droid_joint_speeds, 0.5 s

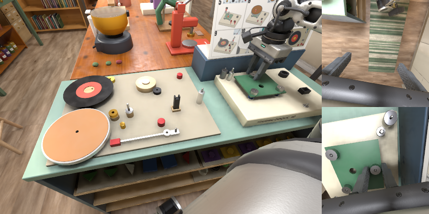R joints 77 99 -77 93 -88 90 -78, 309 -567 75, 0 0 -100, 95 -30 0, 30. L joints 122 85 -91 124 111 -114 104, 291 350 210, 0 0 -100, -87 50 0, 110. Torso joints 318. Base. Head -32 48. Camera 107 -42 390, 57 -35 -74, -53 -85 0

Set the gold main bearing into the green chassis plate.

[0.06, -0.06, 0.24, 0.40, 0.06, 0.29, 0.45, 0.65, 0.00, 0.00, 0.00, 0.00, 0.00, 0.00, 0.00, 0.00, 0.000, 0.000, 0.000, 0.000, 0.00, 0.00]
